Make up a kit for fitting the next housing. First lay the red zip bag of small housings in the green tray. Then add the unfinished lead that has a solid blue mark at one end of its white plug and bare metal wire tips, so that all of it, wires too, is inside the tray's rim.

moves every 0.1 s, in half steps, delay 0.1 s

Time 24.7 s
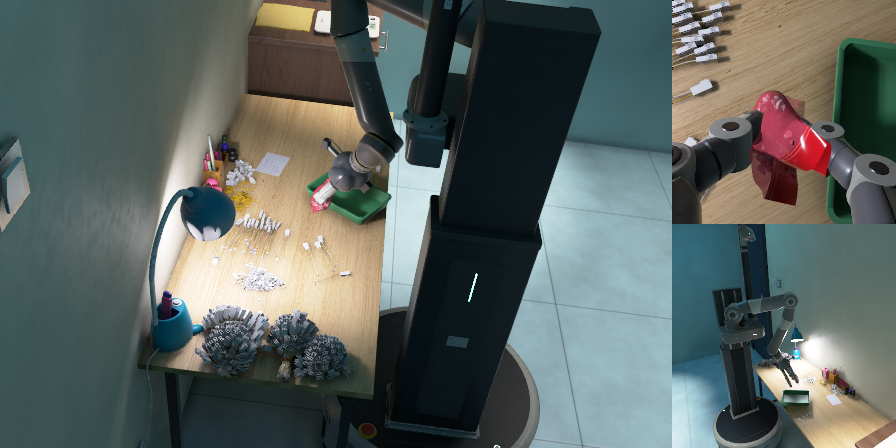C539 R522795640460583539561492579006t500478675i530614666m500508678r470610669e522644635

R546500593505518505500e536506550
R544506587505514503500
R539516580504508501500
R529536560
R517552536502502500500e512550522
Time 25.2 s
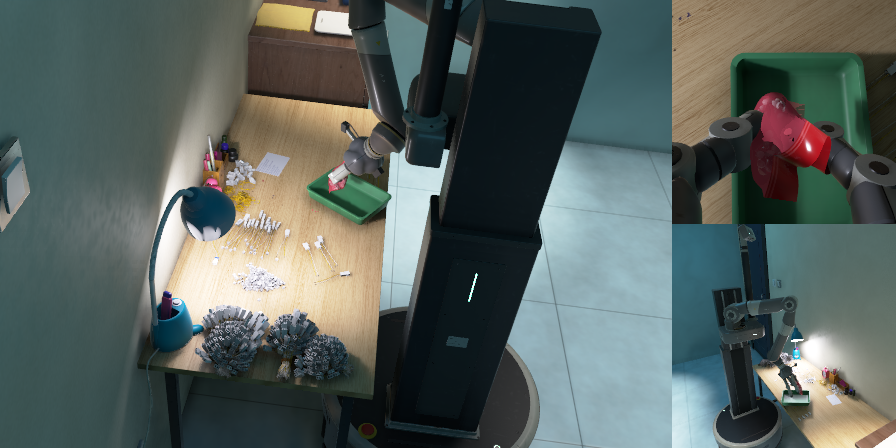C539 R533797664463580547571491570006t500478675i530614666m500508678r470610669e532647649

R508556513500502500500e501558508
R504552501t500503499m500496498r500506496e498554502
R506544497i500499501m500495498r500505496e498544502
R506534497i500498501m500496498r500503497
R504522497t500502500i500499500m500497499r500503498
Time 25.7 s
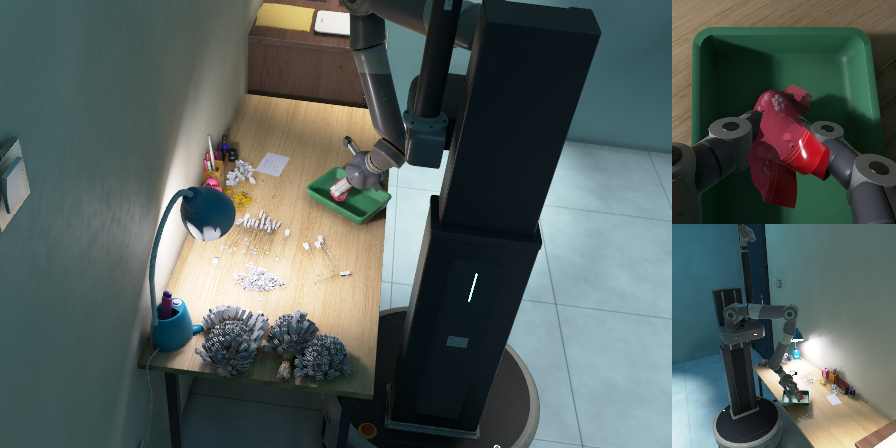C539 R536811667464580547571491570005t500478675i530614666m500507677r470612668e534661652

R502514498i500501499r500505496
R502510498i500498501
Rt500503499i500496503m500495498r500503497
Ri500495503m500494497r500502498
Rt500503499i500495503m500493497r500502499
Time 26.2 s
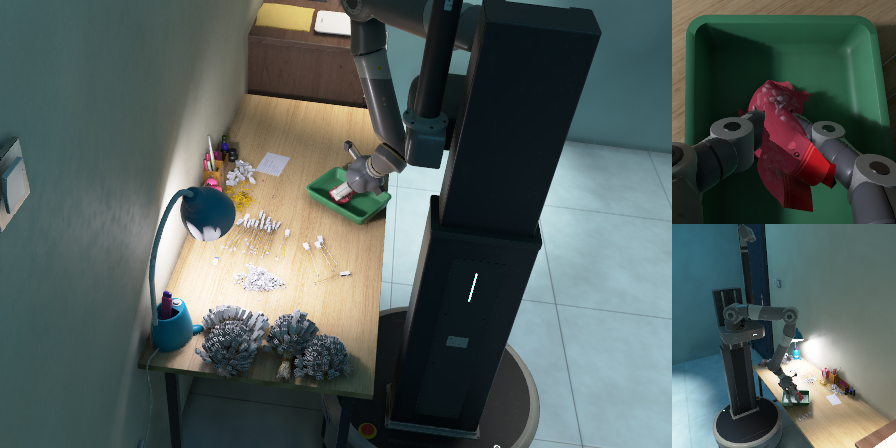C539 R536813667463580547571491570005t500480675i530610668m500508678r470611668e534665653

Rt500504499i500494503m500492497r500501499
Ri500493504m500491497r500500499
Ri500492504r500498501
Ri500492504r500493504
Ri500494503r500492505
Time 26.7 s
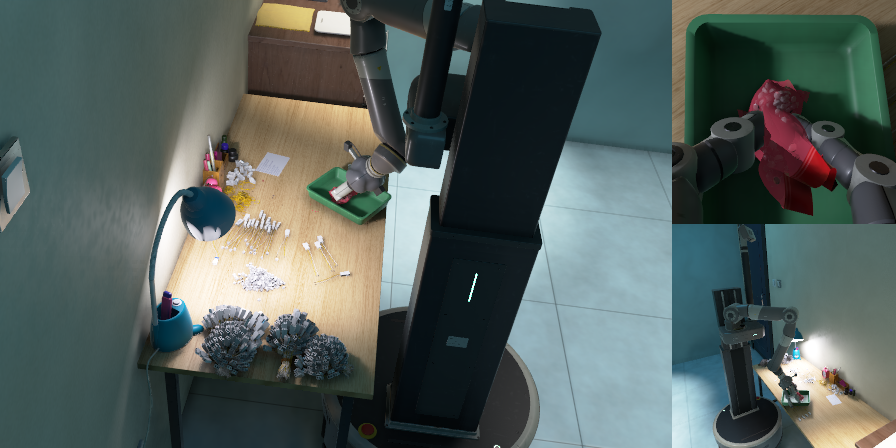C539 R536814667463580547571491570005t500480675i530600674m500508678r470609669e534665653

Ri500496502r500492504
Rr500494503
Rr500495502
Rr500495502
Rr500495502
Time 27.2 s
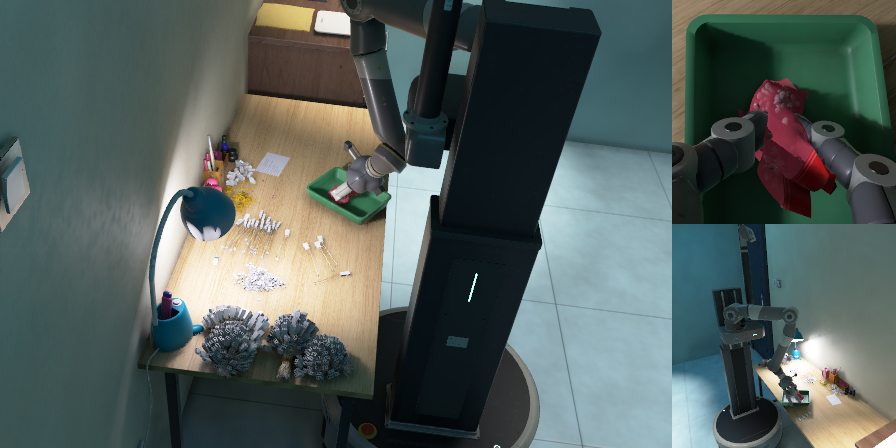C539 R536814667463580547571491570004t500481675i530596676m500508678r470599675e534665653

Ri500499500
hold
hold
hold
hold
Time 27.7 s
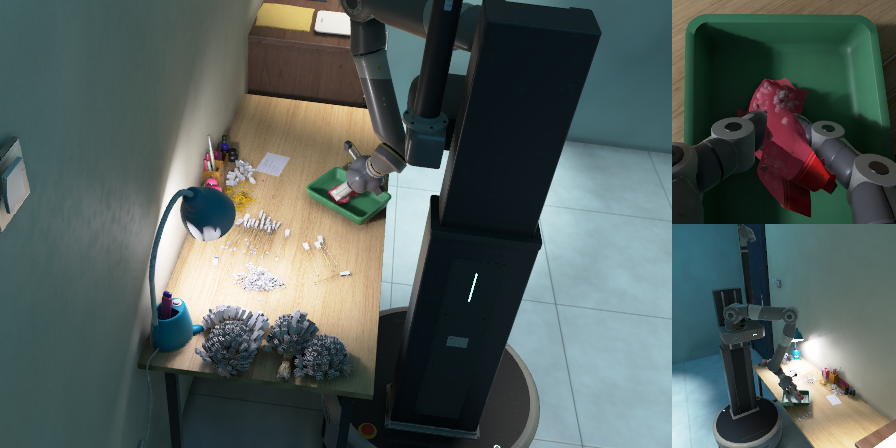C539 R536814667464580547571491570004t500481675i530594676m500508678r470596675e534665653

hold
hold
hold
hold
hold
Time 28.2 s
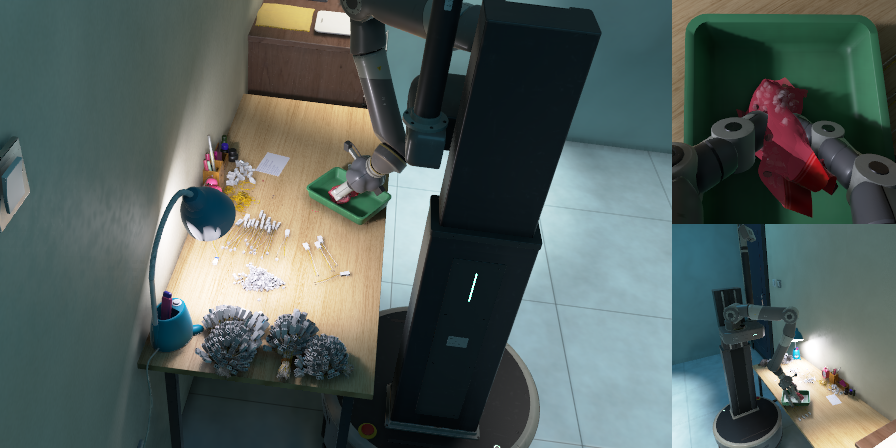C539 R536814667464580547571491570004t500481675i530594676m500508678r470596675e534665653

hold
hold
hold
hold
hold
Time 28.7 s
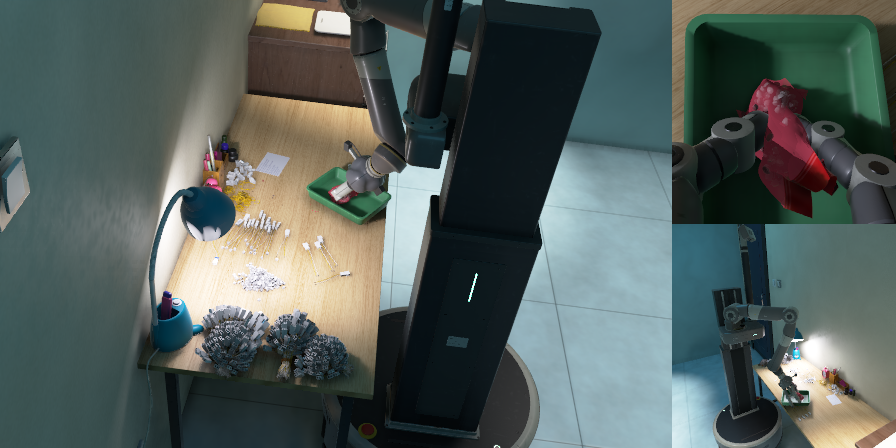C539 R536814667464580547571491570004t500481675i530594676m500508678r470596675e534665653

hold
hold
Rt500501500i500503499m500495497r500501500
R500500500t500491501i500515493m500510500r500506497
R500498500t500480501i500518490m500526500r500516491
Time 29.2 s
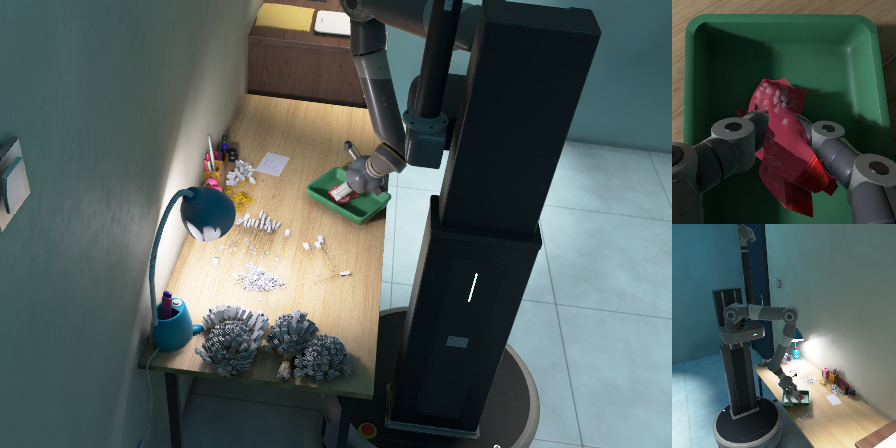C539 R536814667464580547571491570005t500481675i530596675m500509678r470597675e534665653

Rt500477501i500520487m500531500r500524485
R500498500t500479500i500516489m500523500
R500496500t500484500i500512490r500513490
R502494500t500489500i500507494
R502494500t500493500
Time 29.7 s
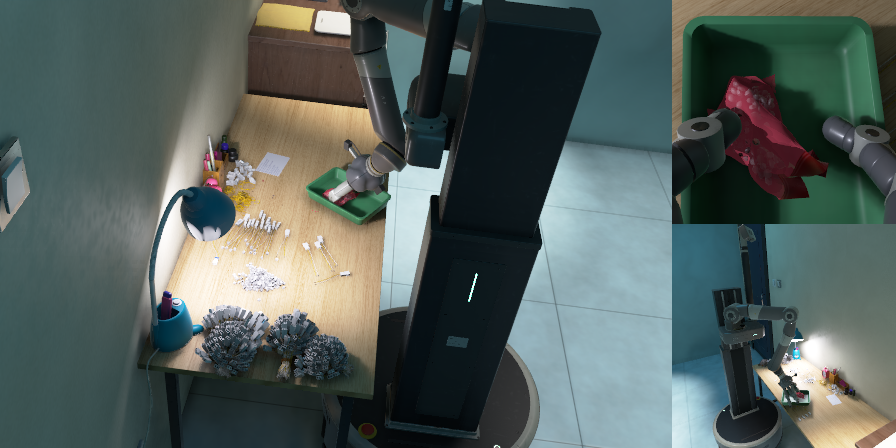C539 R536813667464580547571491570061t500455675i530622659m500540678r470623659e534664653

R502492502t500497500
R500488502t500504500e496490499
R500484502t500506500e493486495
R500478500
R500462500
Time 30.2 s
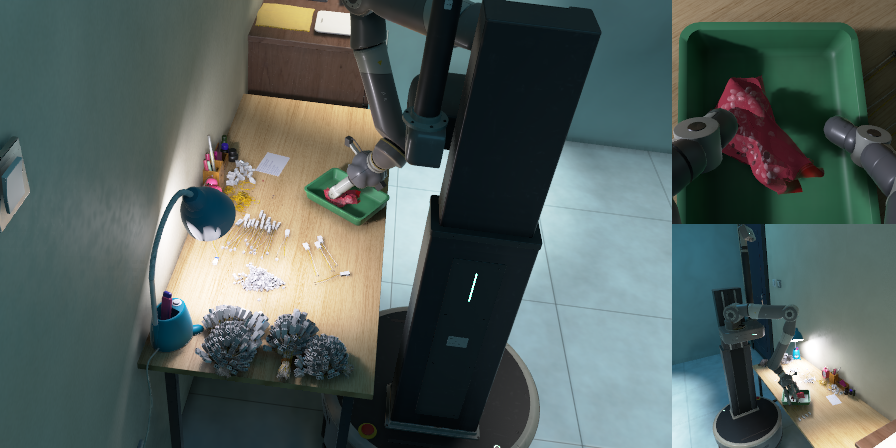C539 R536809667464580547571491570062t500455676i530625657m500540678r470625657e534661653

R500448500
R495444495e499444492
R488450490e493448485
R483462487e488460480
R481476485
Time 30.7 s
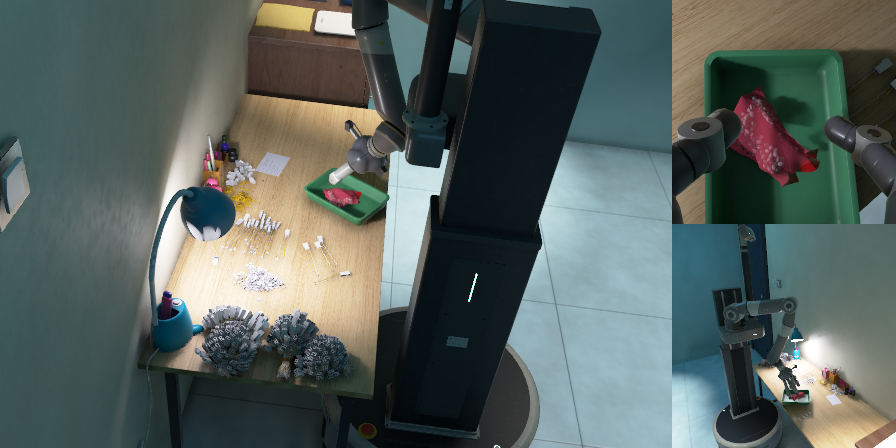C539 R535796665464580547571491570060t500457676i530625657m500540678r470625657e534648651

R483486487
R490494490
R495498495
hold
hold
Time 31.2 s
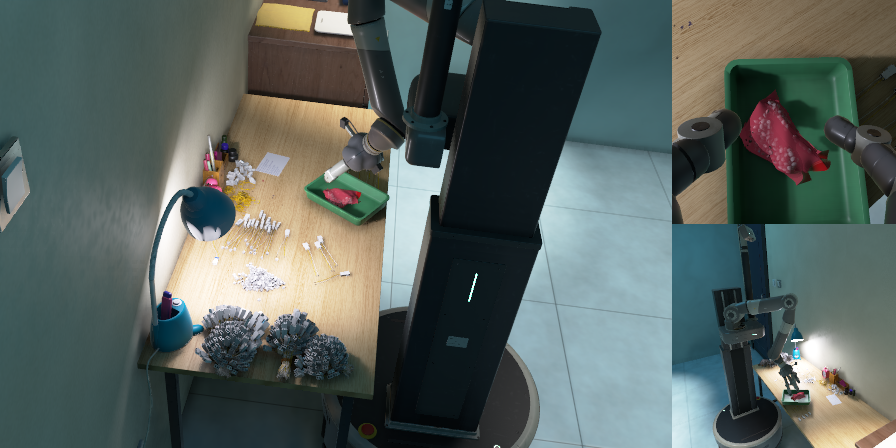C539 R532793663464580547571491570060t500457676i530625657m500540678r470625657e531644648

hold
hold
Rt500498501m500503501
Rt500486504m500515503
Rt500468505m500532504
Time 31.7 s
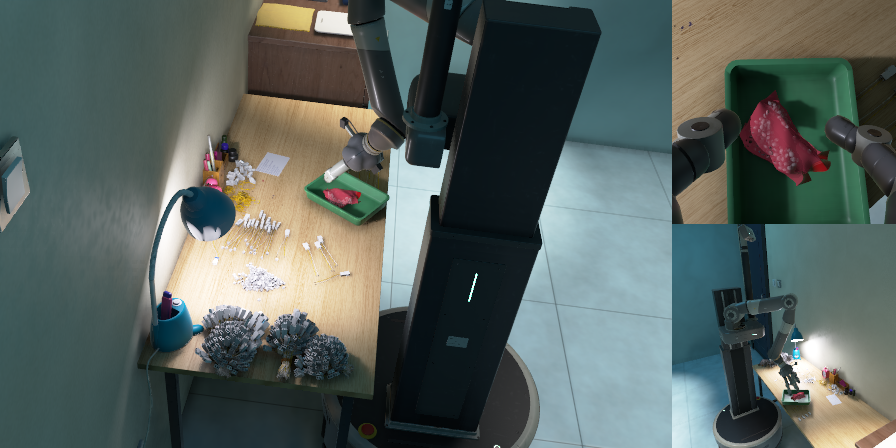C539 R532793663464580547571491570063t500455676i530625657m500542679r470625657e532644648

Rt500456500m500542500
Rt500468498m500535497
Rm500519496
Rt500489496
hold
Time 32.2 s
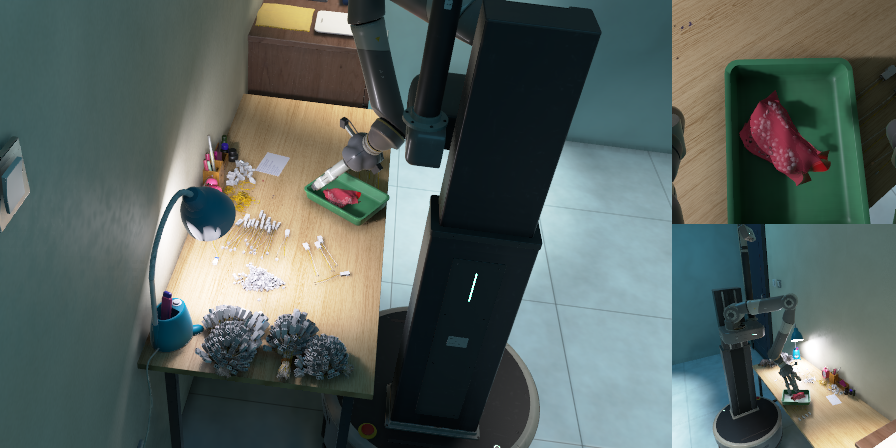C539 R532793663464580547571491570152t500413678i530625657m500589679r470625657e532644648

Rt500495498
Re490498490
Re474502470
Re463504456
Re463504454
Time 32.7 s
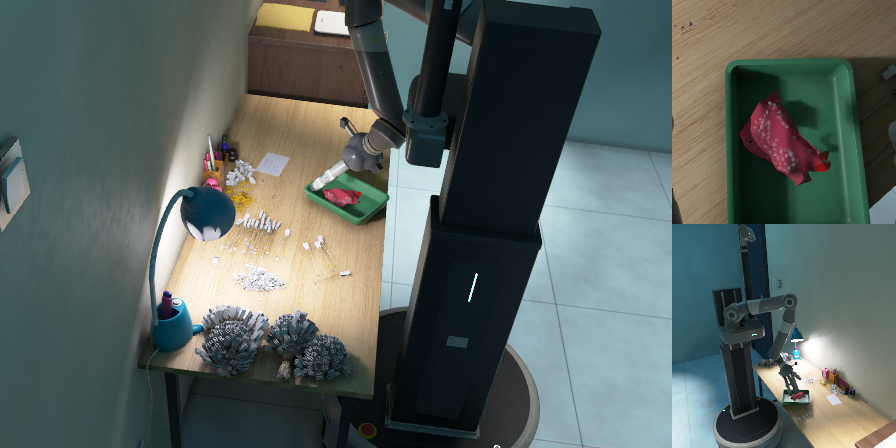C539 R532793663464581547571491570152t500407676i530625657m500590678r470625657e529644645

Re462506450
Re462508446
Re466512447
Re468516445
Re470516445
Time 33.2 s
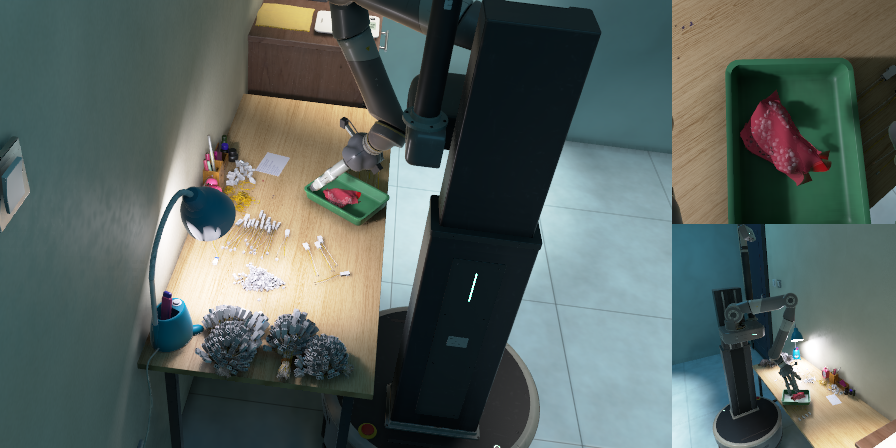C539 R532793663464581547571492570152t500407676i530625657m500590678r470625657e519646632

Re471516444
Re473520442
Rt500506500m500495499e476516445
R495500495500502498500t500513500m500488499
R488500488497504496500t500512500
